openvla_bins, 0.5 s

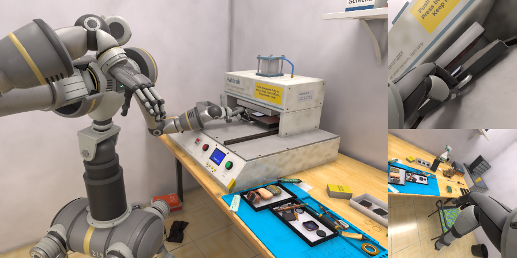R -117 -34 583, 2 94 34, 93 10 -34, 81, tips 13 -10 103, 18 89 104, 3 90 105, -11 90 102, -24 88 86. L 284 -50 1393, 62 59 52, -66 75 -8, 4, tips 13 -31 105, 21 -47 107, 5 -48 106, -8 -34 55, -18 -33 50. Camera 1333, -2 -94 -34

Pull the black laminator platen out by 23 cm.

128 128 128 128 128 128 255 128 128 128 128 128 128 128 128 128 128 128 128 128 128 128 66 140 101 128 128 128 0 130 117 120 126 135 124 128 135 124 128 128 126 128 128 126
